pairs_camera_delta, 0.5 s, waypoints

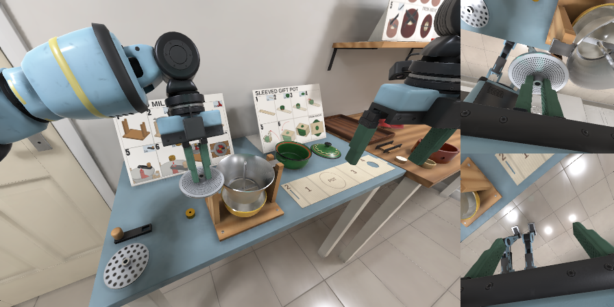R 285 6 287, 0 83 56, 100 0 0, 110. L -60 43 321, 16 96 23, 92 -23 33, 15. Head 0 34. Camera 429, 0 -83 -56

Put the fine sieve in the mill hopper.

R: position x=+0 y=+0 z=+0 rotation rx=+0.0 ry=+0.0 rz=+0.0 | L: position x=+93 y=-52 z=+57 rotation rx=+0.3 ry=-4.7 rz=-3.2 grip=-15 | head pan=+0.1 tilt=-0.1
